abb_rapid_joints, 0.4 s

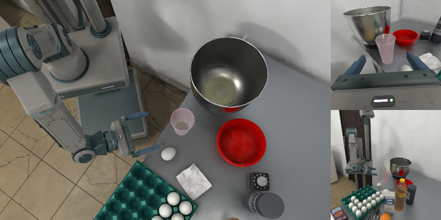R joints -10 31 -1 128 85 73 22, 417 274 143, -13 94 -31, 99 14 0, 110. Torso joints 569. Camera 623 314 1009, -29 3 -96, 21 98 -4
MoveAbsJ [-9.9,31.1,-0.6,127.6,84.7,72.9,22.1], vmax, fine, tool0;
g_MoveTo 110.0;
Set_torso [569.0];

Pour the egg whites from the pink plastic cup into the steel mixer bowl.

MoveAbsJ [-9.4,30.6,-0.9,127.4,83.7,73.5,22.7], vmax, fine, tool0;
